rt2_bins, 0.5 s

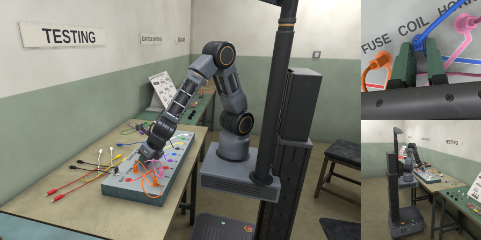R 395 247 72, 51 -11 -85, -22 -97 -1, 17. Base. Camera 35 958 532, 27 -90 -34, -96 -29 2

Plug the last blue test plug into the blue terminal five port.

0 125 128 145 128 128 128 177 128 128 128
